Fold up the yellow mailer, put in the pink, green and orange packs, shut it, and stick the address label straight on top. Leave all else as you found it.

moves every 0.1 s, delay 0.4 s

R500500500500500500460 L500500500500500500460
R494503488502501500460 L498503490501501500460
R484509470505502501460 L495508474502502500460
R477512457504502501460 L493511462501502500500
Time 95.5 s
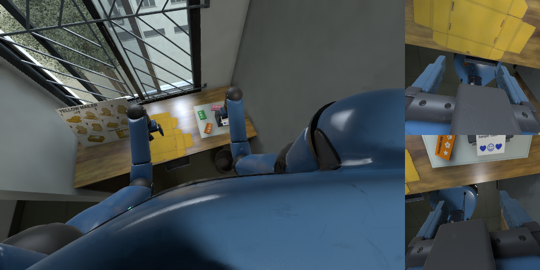C563 R533681366500600500596500530094e540647290 L425681343500600500595500530094e435644267

R475512454500502501460 L493511459499502500460
R476512455498503500460 L493512460498503500460
R477514457496503499460 L493513463499503500460
R476515457496502500466 L493513464499502500465
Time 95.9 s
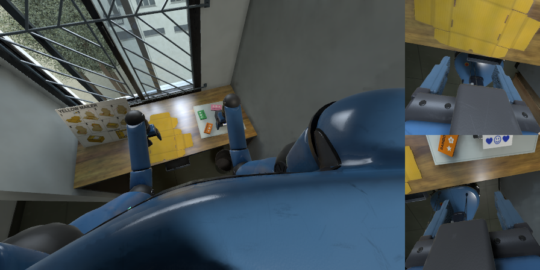C563 R528684357499600504596499528070e540649281 L423684335500600502596500528071e435646260

R476514457498502501500 L493513464499502500500
R476513456499503501500 L493513462500503500500
R476513455499503500500 L493512461500503500500
R476513456500502500500 L493512461500503501500
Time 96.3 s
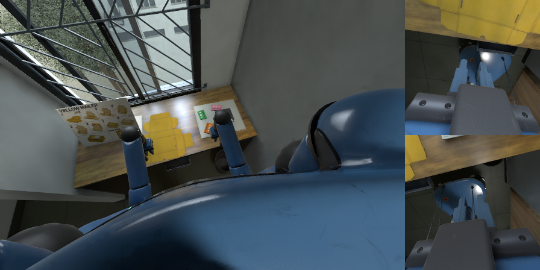C562 R517689338501600501597499524012e542651266 L420689319500600500597500524013e437650245

R476513457500502501500 L493512462500502501500
R483510468499502501500 L496509473499502500500
R493505487 L498504489499501500500
R498501499
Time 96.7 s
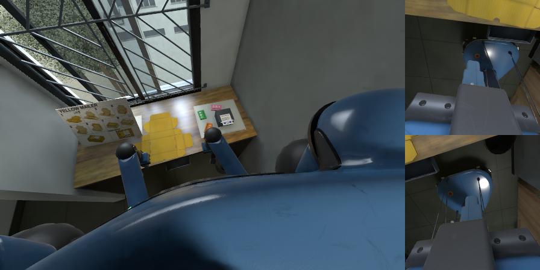C562 R506695319501600500598499520000e549650255 L416695302500600500598499520000e441650229

hold
hold
hold
R500500499
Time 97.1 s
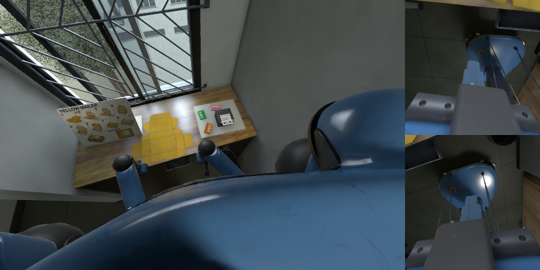C562 R500698308500600500598500518000e556648252 L414698293500600500598500518000e445649220

R500500499
L500500499
hold
hold
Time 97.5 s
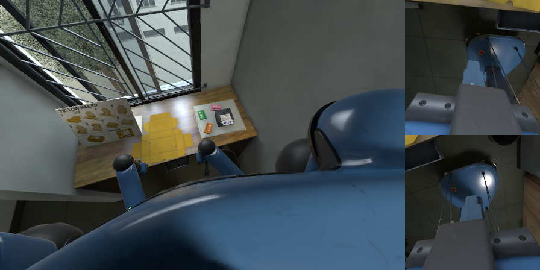C563 R500698308500600500598500518000e556648252 L415698292500600500598500518000e445649219

hold
hold
B505502500
B512505501
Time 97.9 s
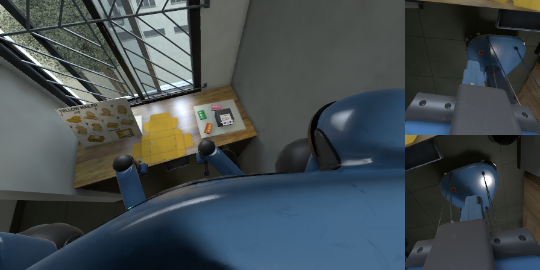C563 R500698308500600500598500518000e556648252 L415698292500600500598500518000e445649219

B519508502
B525511502
B531514502
R498500501 B535516503
B537516503
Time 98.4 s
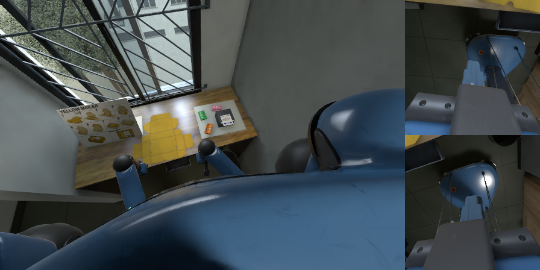C562 R499698309500600500598500518000e555648254 L414698293500600500598500518000e444649221

B538516503
L501499500 B537516503
B534515502
B530513502
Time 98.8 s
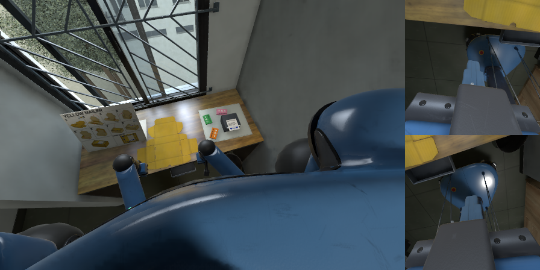C563 R500698308500600500598500518000e556648252 L415698292500600500598500518000e445649219

B525511502
B518508501
B511505501
R502499498
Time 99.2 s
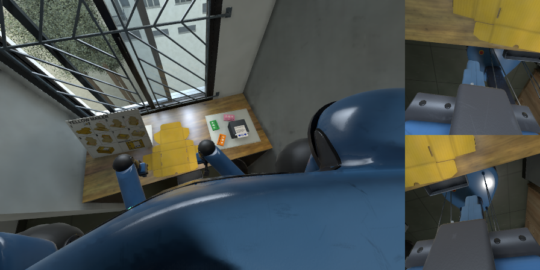C563 R500698308500600500598500518000e557648252 L415698292500600499598500518000e445649219

hold
hold
hold
hold
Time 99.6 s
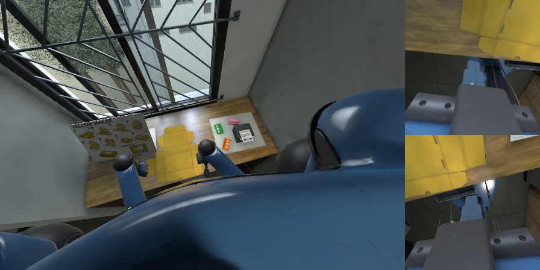C563 R500699307500600500598500518000e557648251 L415698292500600499598500518000e446649219

hold
hold
hold
hold
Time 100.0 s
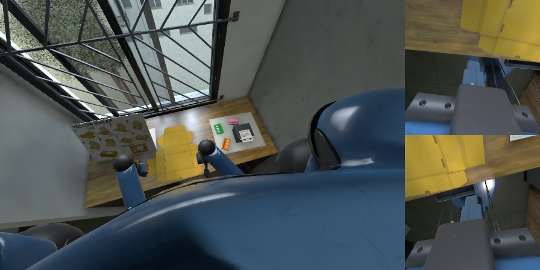C562 R499698308500600500598500518000e556648253 L414698293500600500598500518000e445649220

R501501499 L501500499
R500505500e500506500 L500505500e500506500
R499513500e500514500 L499513500e500514500
R499520501e500519500 L499520500e500519500
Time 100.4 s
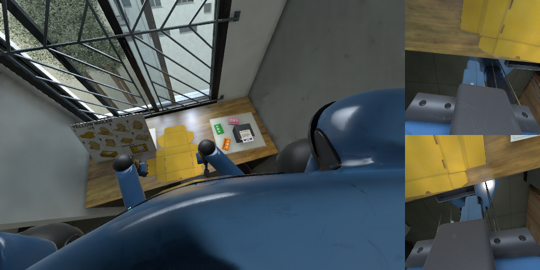C563 R500698308500600500598500518000e557648252 L415698292500600500598500518000e446649219

R500525501e500520500 L500525500e500520499
R500524500e500520500 L501524500e500520500
R501521499e501520500 L501521500e500520500
R501520499e500520500 L500520500e500520500
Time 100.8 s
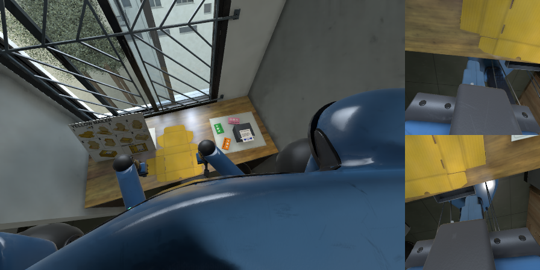C562 R500699308500600500598500518000e556649252 L414698292500600500598500518000e445650220

R500519500e500520500 L500520500e500520500
R500518500e500520500 L500519500e500520500
R500517500e500520500 L500517500e500520500
R500513500e499520501 L500513500e500520501
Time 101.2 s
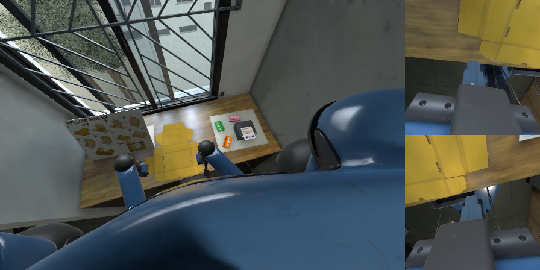C563 R500700308500600500598500518000e556648252 L415700292500600500598500518000e445649219

R500506500e499512501 L500506500e500512501
hold
hold
hold
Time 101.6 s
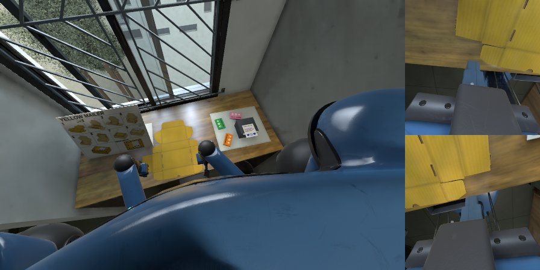C563 R500700308500600500598500518000e556649252 L415700292500600500598500518000e445650219

hold
R500516500 L501516500
R499531501 L501531501
R499536501 L501536501
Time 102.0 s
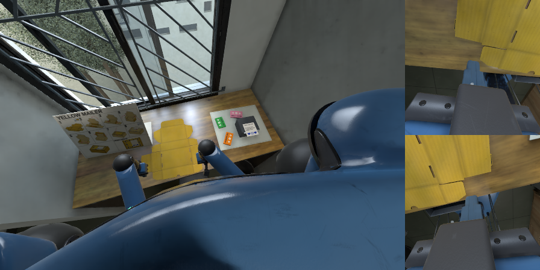C562 R500698308500600500598500518000e556648252 L415698292500600500598500518000e445649219

R499533501 L502533501
R498525500 L503525500
R498514499 L503514500
R499506499 L502506500
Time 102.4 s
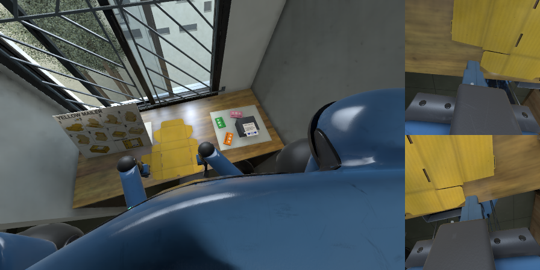C562 R500705308500600500598500518000e556648252 L415705293500600499598500518000e445649219

hold
hold
R495504499 L505503501
R492502498 L508502501
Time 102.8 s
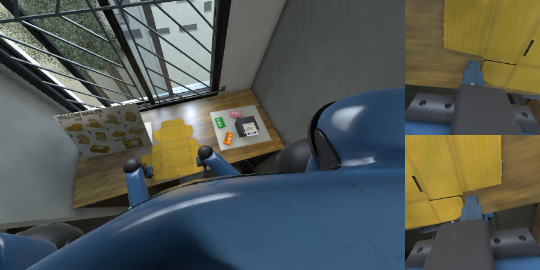C562 R499715309500600500598500518000e555649253 L415715293499600500598501518000e445649220

R491502498 L508502501500500499500
R492501499 L506501501
R494499499 L504499501
R495496499 L504496501
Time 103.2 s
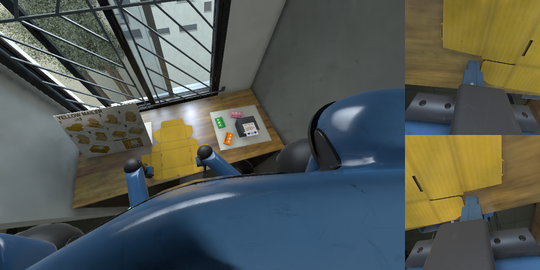C562 R498715309501600500598499518000e555649254 L416715293499600500598501518000e445649219

R494491500 L504491501
R495488500 L507489501
R504490500500501502500 L515491504500501499500
R514494500500502502500 L522495508500503498500
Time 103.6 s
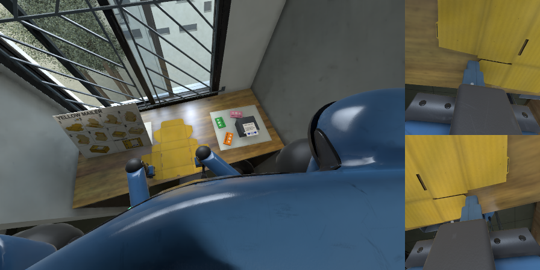C562 R497715308502600500598498518000e555649254 L418715293499600500598501519000e445649218

R518496500500503502500 L526497510501504498500
R517495500500503502500 L526497509500503498500
R506491500 L520492506500502498500
R496489500 L512490503
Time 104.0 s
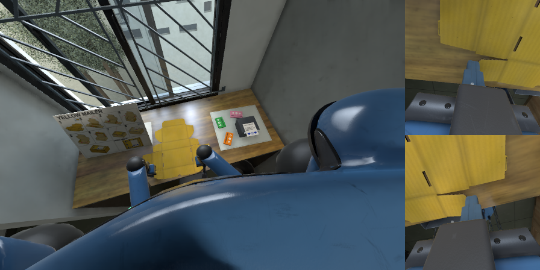C562 R499711308501600500599499517000e556649253 L421711295498600500598502517000e444649218

R501499501500500501500 L500500500
R511513502 L490514499
R510519502 L491519499
R503518500 L498517500
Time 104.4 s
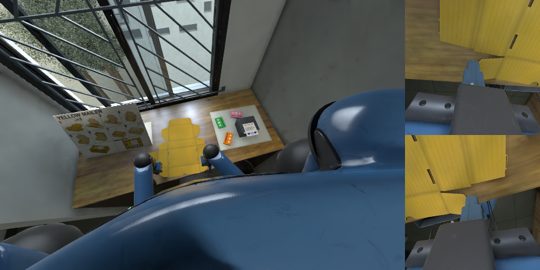C562 R505708307501600500599499514000e558647248 L429708298498600500599502514000e441649219

R497510499 L503510500
R494499499 L504502501
R490484499 L503500501
R484472498
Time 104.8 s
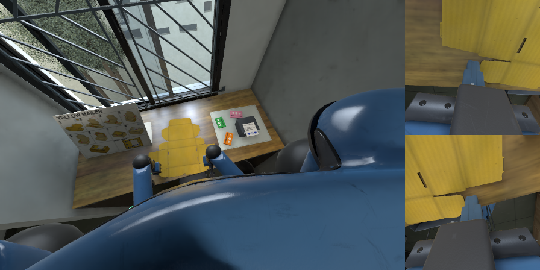C563 R508714308500600500599500513000e558647246 L427714297500600500599500513000e442649219

R472475496
R463486495
R464499495499500502500
R473507496499500503500 L501497500
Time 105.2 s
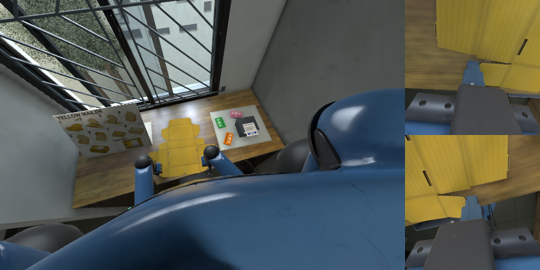C562 R505711307500600500599500513000e558647248 L427715297500600500599500514000e442649219

R480513497 L505487501
R484516498500500502500 L511476501
R489518498 L522475503
R494518499 L532482505
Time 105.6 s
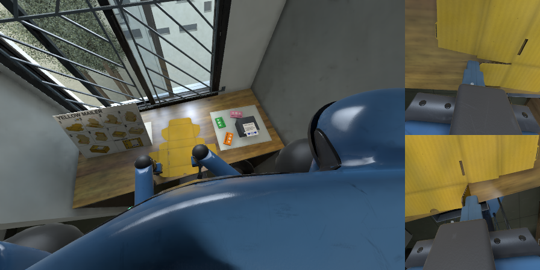C562 R491706305499600500599501513000e555649256 L428715297500600500599500513000e442649219

R497512500 L535495505500500499500
L532508505500500497500
L524514505500500497500
L516516504500500497500
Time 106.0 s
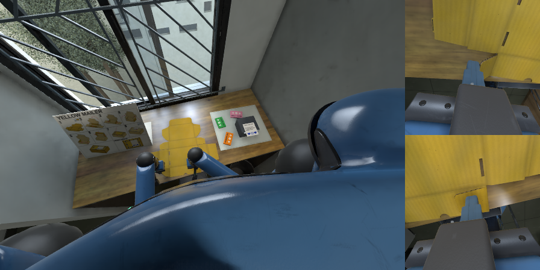C562 R485713305497600500599503513000e552650259 L435706298500600500599500514000e441649219

L509516503
L505515502
R498506500 L503510501
R499502501 L499503501
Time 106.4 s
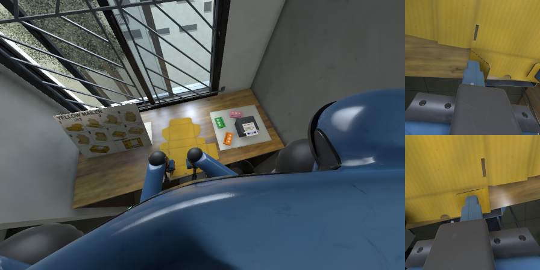C562 R484714305497600500599503513000e551650260 L446708300502600500599498514000e437650221

R505491501 L493490500
R513480502500500499500 L485478498500500501500
R522478503500500498500 L478477496500500502500
R528484505500500498500 L473484497500500503500
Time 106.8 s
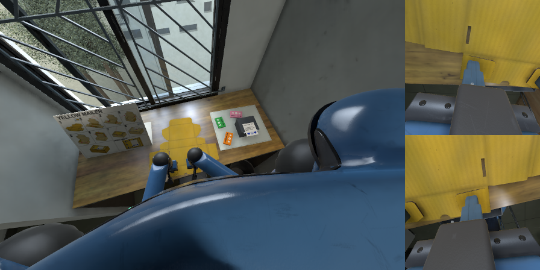C562 R485714305497600500599503513000e551650260 L449714301503600500599497514000e437650222

R531495514501500498500 L468495504
R530505524 L465505514
R521508534 L469508527
R510508541 L477508536
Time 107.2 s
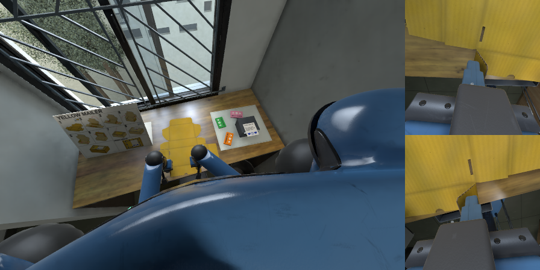C563 R491707305498600500599502514000e555649256 L444707299502600500599498514000e439649219

R503507544 L483507541
R501506544 L486506542
R500505544 L487505542500500501500
R500505544 L488505541
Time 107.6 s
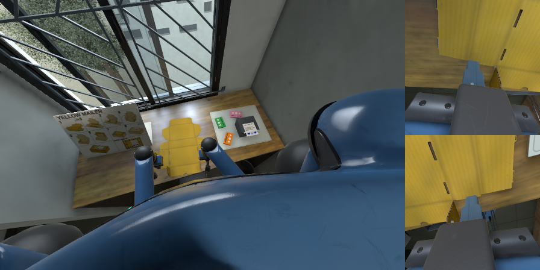C562 R503708317499600500599501513000e553649253 L429707308501600500599499514000e440650226

R500505543 L488506541
R500505540 L488505539
R500503525 L492503524
R500501508
